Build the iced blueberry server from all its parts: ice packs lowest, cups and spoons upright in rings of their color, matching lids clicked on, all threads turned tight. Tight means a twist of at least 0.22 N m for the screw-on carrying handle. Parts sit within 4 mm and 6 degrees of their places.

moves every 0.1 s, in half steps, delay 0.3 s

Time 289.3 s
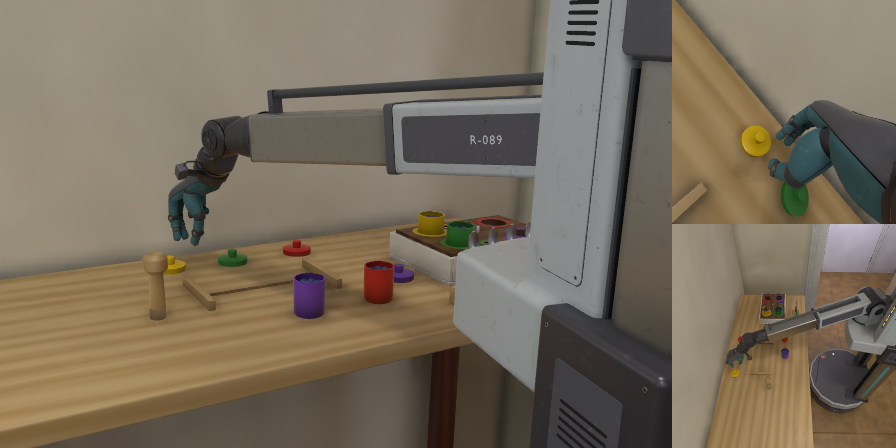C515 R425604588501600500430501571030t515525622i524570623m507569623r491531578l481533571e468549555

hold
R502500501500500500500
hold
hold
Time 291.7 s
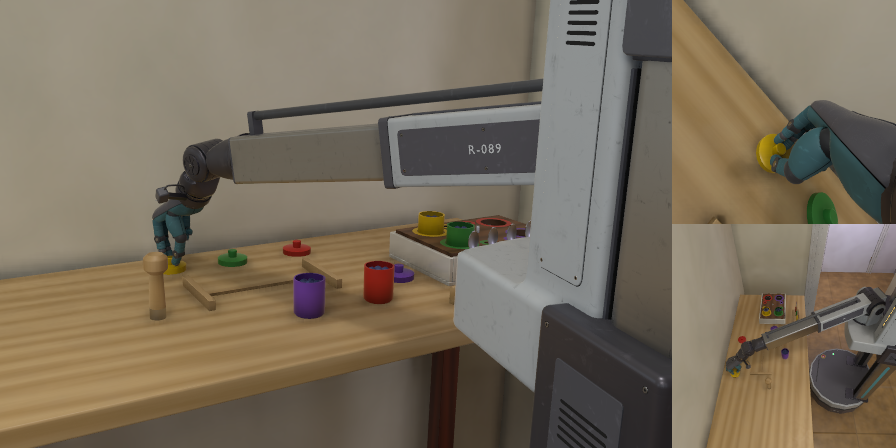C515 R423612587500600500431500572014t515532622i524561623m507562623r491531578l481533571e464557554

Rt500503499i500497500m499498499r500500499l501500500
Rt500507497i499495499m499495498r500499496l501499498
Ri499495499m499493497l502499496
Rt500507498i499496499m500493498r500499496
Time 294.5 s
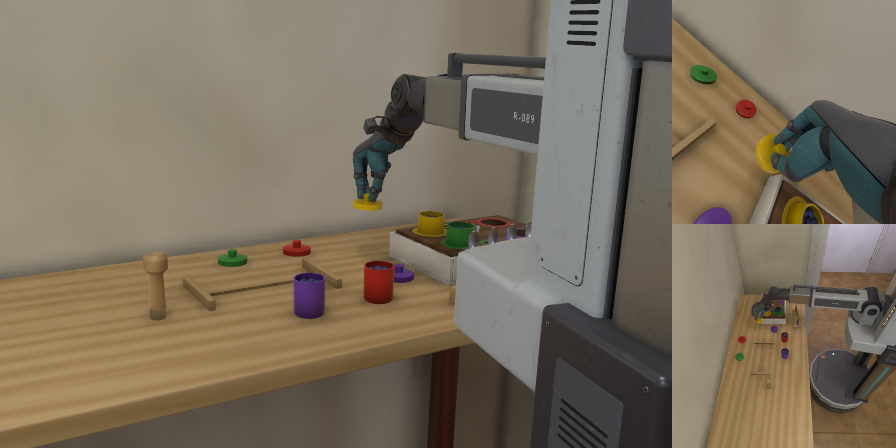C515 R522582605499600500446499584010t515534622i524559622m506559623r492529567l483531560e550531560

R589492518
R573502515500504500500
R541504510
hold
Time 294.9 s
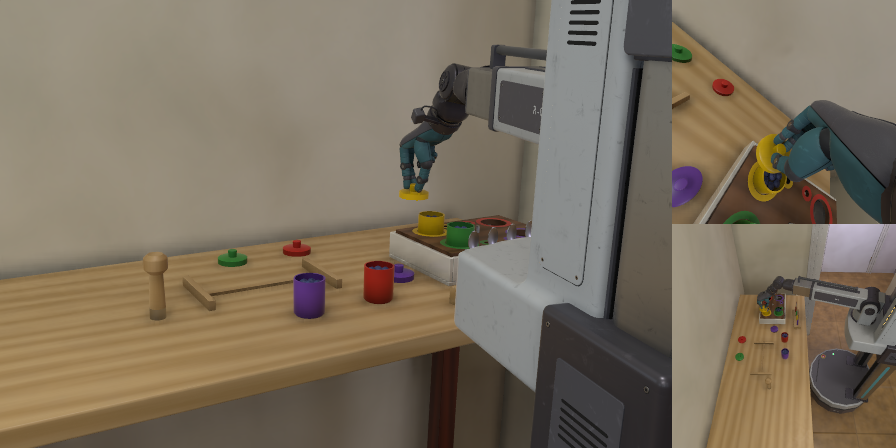C515 R544578609500600500450500587010t515534622i524559622m506559623r492529566l483531559e567528563

R500500500
hold
hold
hold
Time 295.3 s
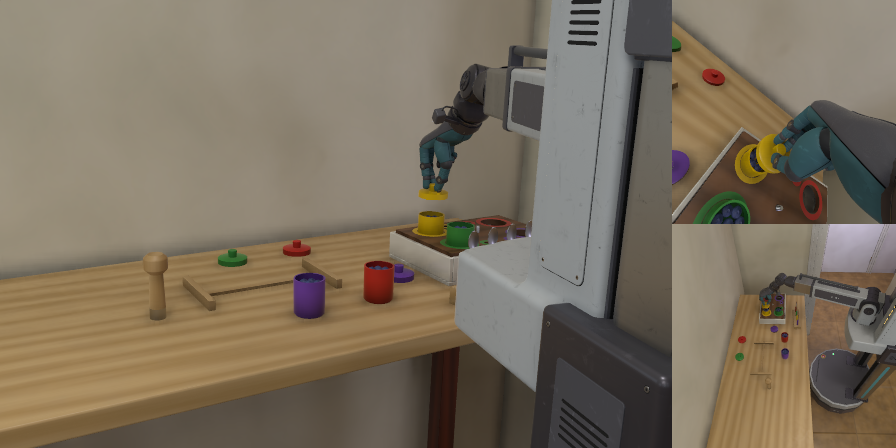C515 R549579610499600500452500587010t515534622i524559622m506559623r492529566l483531559e571528563

hold
R499502502
hold
hold
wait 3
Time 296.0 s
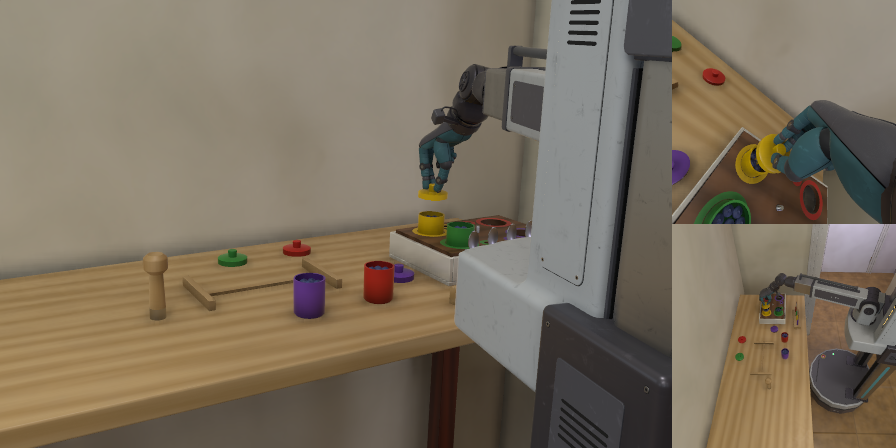C515 R549579610500600500452500587010t515534622i524559622m506559623r492529566l483531559e571529563

hold
R500522500
R500544500
R499548502
R501540503
R502524501
R500508500
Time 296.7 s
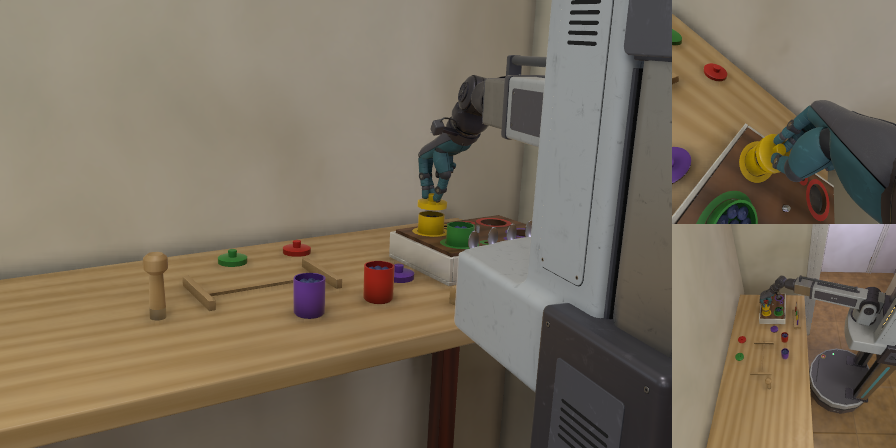C515 R549586610500600500451500587010t515534622i524559622m506559623r492529566l483531559e571534563

Rt500508497i499498499m500495498
Rt500507498
R501504503t500508497r500500499l501500502
R501508503t500506498m500496499r500501500
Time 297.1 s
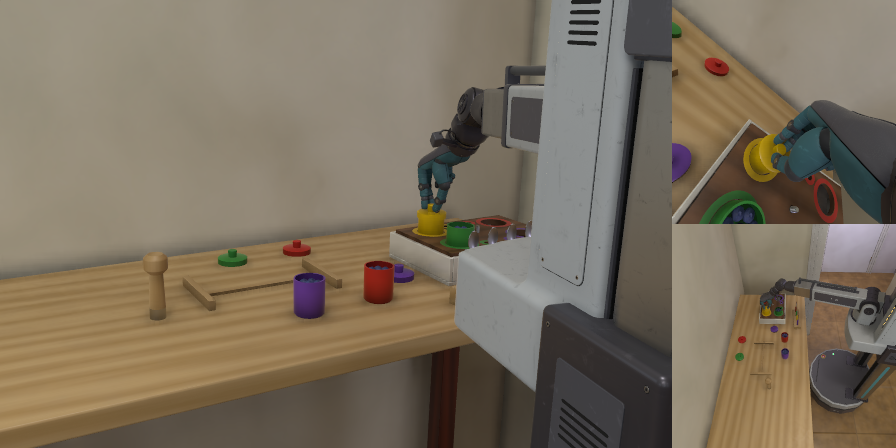C515 R549589610500600500452500587010t515534622i524560622m506559623r492529566l483531559e571537563

R502514501t500507498
R502520501t500508497m500495498
R501524503t500509497i499497499r500500498
R501526503t500508498i499496499l501500500
R501522503r500500497
R501510503
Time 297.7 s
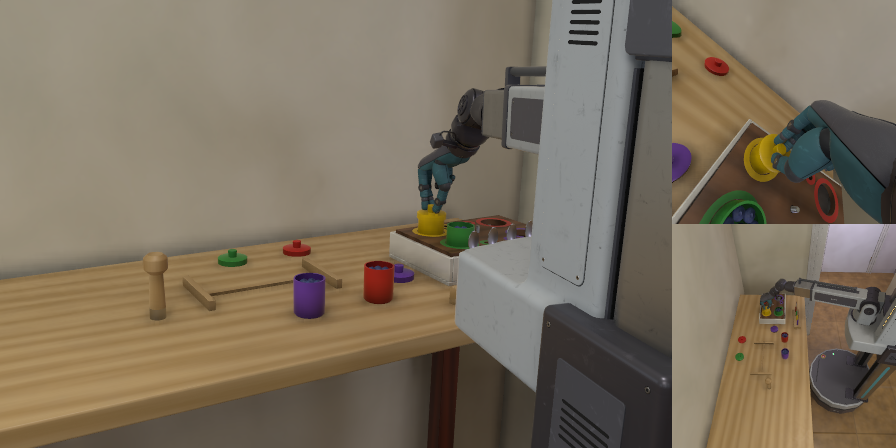C515 R549590610499600501452499587010t515534621i524560622m506559623r492530568l483531560e571538563

R501496503
R501480505
R501466505t500507498
R502474504t500506498i500497499m500496498r499500500l501500502
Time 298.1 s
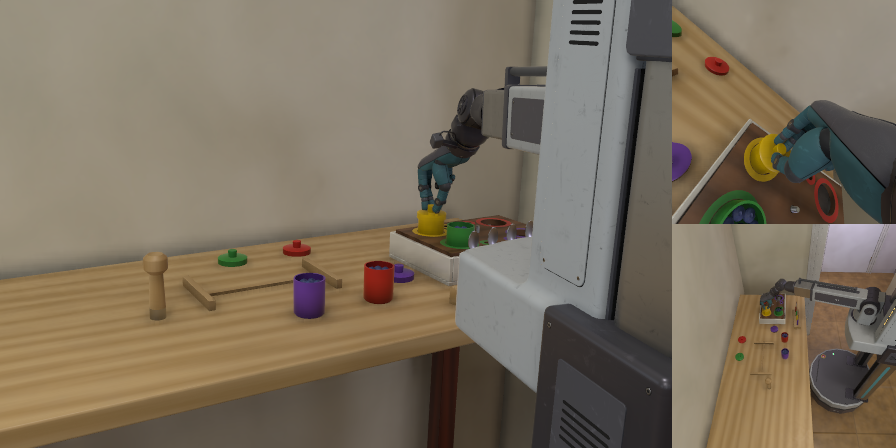C515 R549589610500600500451500587010t515534622i523560622m506559623r492530566l483531559e570537563

R501490503
Rt500507498r499500501l500500503
Rt501508498m500495499
Rt501509497m500494498r500500498l501500501
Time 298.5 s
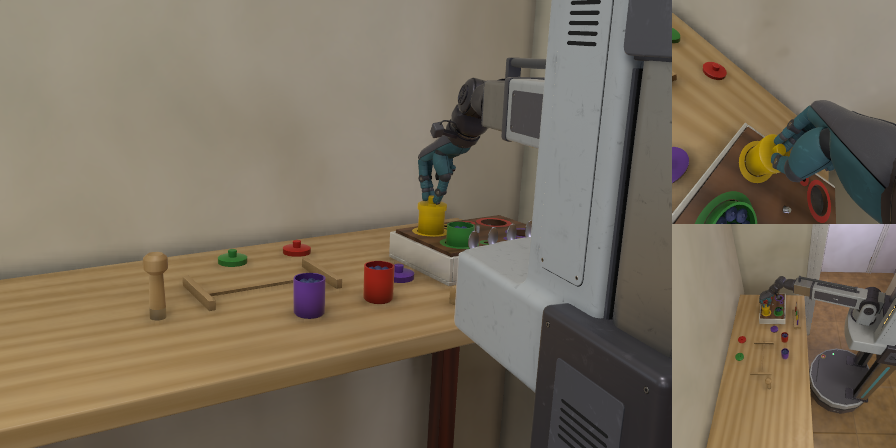C515 R549585611500600500452500587010t515534622i524560622m506559623r492530567l483531559e571533564

Rl501500499
Ri499496499r500500497
Rr500500497
hold
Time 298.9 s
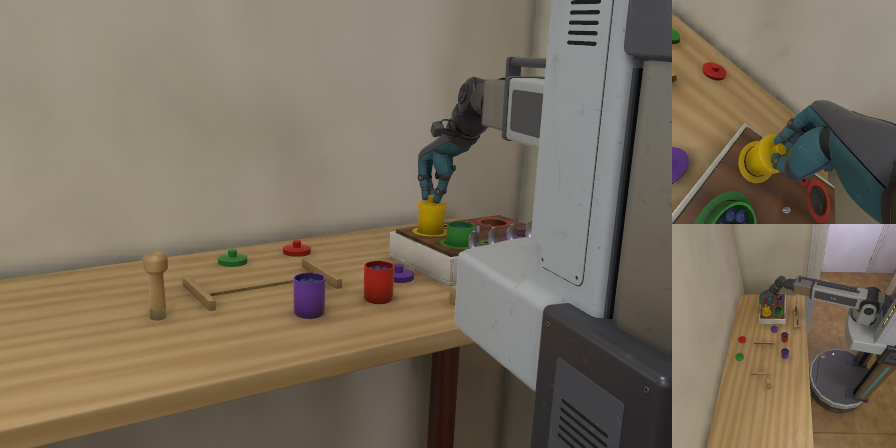C515 R549585611500600500452500587010t516534622i524560622m507559623r492530568l483531561e571533564

hold
R501518498
R500532496
R499524497
hold
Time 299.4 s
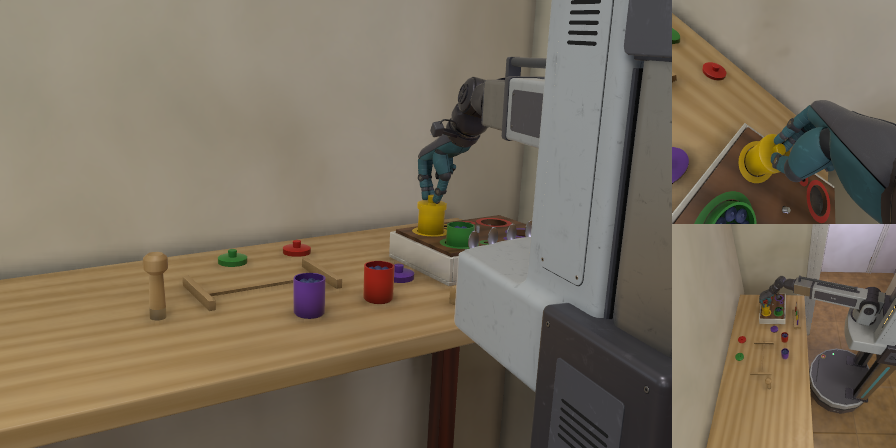C515 R549586610500600500451500587010t516534622i524560622m507559623r492530566l483531559e571534563

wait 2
Rt500506498i499498499m499496498l501500500
R501500503500502500500t500501500i500499500m500499500r500500499l501500500
Rt500499500i500501500m500501500r500500501l500500501
Rr500500501l500500501
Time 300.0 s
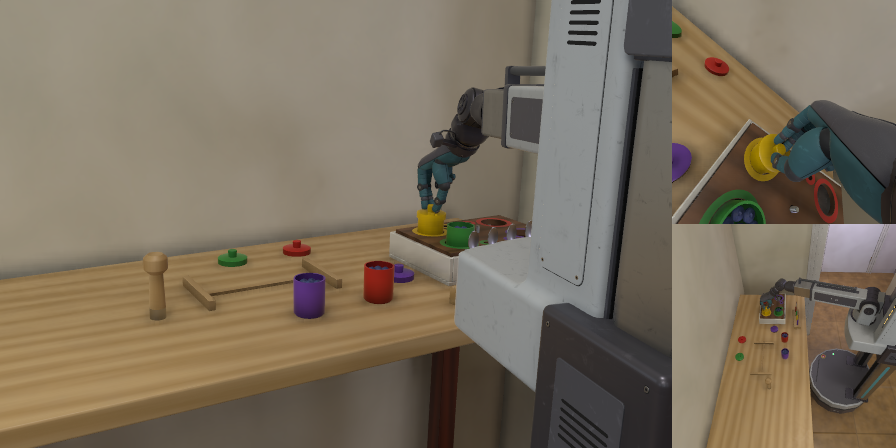C515 R549589610500600500452500587010t516534622i524560622m507559623r492530566l483531559e571537563

Rt500499500i500501500m500501500r499500500
Rt500499500i500501500m500501500r500500499
Rt500496500i500504500m500504500
Rt500493499i500508500m500509499r500500503l500500503
